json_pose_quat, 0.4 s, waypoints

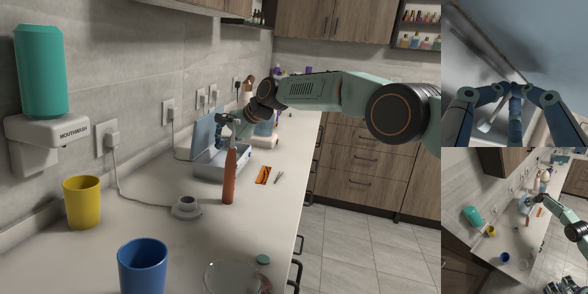R 848 111 920, 65 25 -72, 72 -53 46, 6, tips 0 -14 146, 3 2 145, -12 8 146. Camera 3 549 1240, 84 -44 -33, -44 -90 7
{"arm": {"position": [0.848, 0.111, 0.920], "rotation": [0.064, 0.792, 0.483, 0.369], "gripper": 0.006, "thumb": [0.000, -0.014, 0.146], "index": [0.003, 0.002, 0.145], "middle": [-0.012, 0.008, 0.146]}}

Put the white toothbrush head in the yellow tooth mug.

{"arm": {"position": [0.840, 0.107, 0.949], "rotation": [0.060, 0.796, 0.479, 0.366], "gripper": 0.002, "thumb": [0.000, -0.013, 0.145], "index": [0.004, 0.002, 0.144], "middle": [-0.010, 0.006, 0.145]}}
